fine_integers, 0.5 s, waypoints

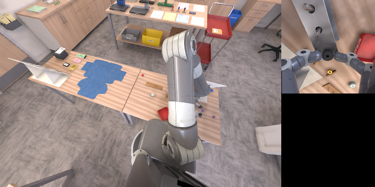R 432 -98 915, 0 1 -100, -75 66 0, 24, tips 0 -26 157, 30 117 164, 0 22 160, -30 118 163. Base. Camera 2 177 1721, 45 15 -88, 31 -95 0
43248,-9780,91471,-12917,28585,63,2421,0,-2552,15745,3034,11689,16382,0,2199,15987,-3034,11751,16268,0,0,0

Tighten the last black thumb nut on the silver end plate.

43215,-9975,91464,-25471,18377,78,2488,0,-2467,15716,3034,11854,16209,0,2282,15915,-3034,11857,16163,0,-1,-3
